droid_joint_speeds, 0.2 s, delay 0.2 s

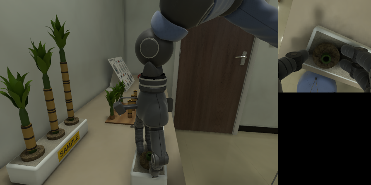R joints 115 -11 -117 68 -69 34 -122, 815 264 82, 0 0 -100, 36 -93 0, 59, tips 0 -41 177, 15 40 178, -15 41 178. Torso joints 464. Base. Camera 796 566 344, 15 -94 -29, -99 -16 1

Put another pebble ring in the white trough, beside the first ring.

[0.10, 0.01, 0.02, -0.01, -0.06, 0.09, -0.04, 0.60, 0.000, 0.000, 0.000, 0.000, 0.000, 0.000, 0.000, 0.000, 0.000, 0.000, 0.000, 0.000, 0.00]
